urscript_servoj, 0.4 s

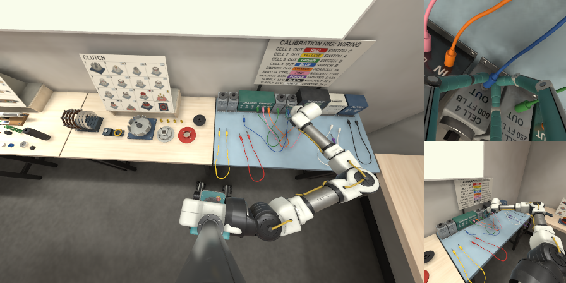R joints 112 66 -119 98 72 -49 -57, 738 -461 47, 55 -3 -84, -11 99 -11, 5, tips 0 -17 197, 3 4 198, -3 3 198. Torso joints 288. Base. Camera 105 -4 928, 36 5 -93, 13 -99 -1
servoj([1.9541, 1.1433, -2.0827, 1.7066, 1.2529, -0.8576, -1.0004])
rq_move(247)
set_thumb([0.000, -0.017, 0.197])
set_index([0.003, 0.004, 0.198])
set_middle([-0.003, 0.003, 0.198])
set_torso([0.288])
set_base([0.000, 0.000, 0.0000])

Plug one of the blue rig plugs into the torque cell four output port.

servoj([1.9402, 1.1058, -2.0733, 1.6579, 1.2723, -0.8398, -1.0188])
rq_move(178)
set_thumb([0.000, 0.015, 0.184])
set_index([-0.036, -0.021, 0.172])
set_middle([0.036, -0.021, 0.171])
set_base([0.000, 0.000, 0.0001])
